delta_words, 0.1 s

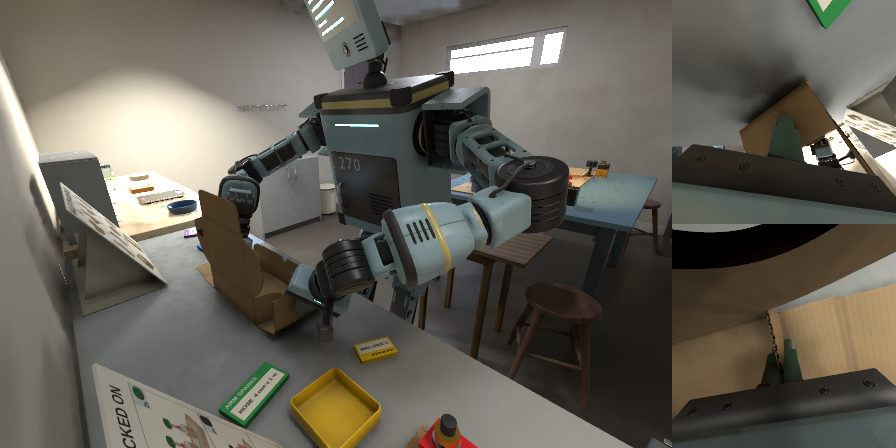R -313 437 751, -21 96 -18, -65 0 76, 2. L -88 383 528, -47 72 52, -84 -54 -3, 0. Base. Camera 455, -1 36 93, 100 4 0

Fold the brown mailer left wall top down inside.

R right 5 down 14 ccw 1 close 2 L left 13 up 18 away 11 tipnear 4 cw 3 tipleft 1 B500500500
